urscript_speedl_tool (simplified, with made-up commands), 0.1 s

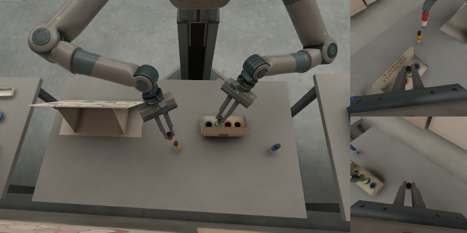R -77 810 251, 21 87 -44, -91 1 -42, 18. L 143 876 339, -40 81 -42, -73 0 68, 18. Base. Camera 1858, -6 93 37, 100 6 0

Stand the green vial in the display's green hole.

right: speedl(in_tool([0.000, 0.000, 0.000, 0.00, 0.00, 0.00]), a=5)
right: rq_move(231)
left: speedl(in_tool([-0.017, 0.003, 0.016, 0.00, 0.00, 0.00]), a=5)
left: rq_move(231)
set_base([0.000, 0.000, 0.00])
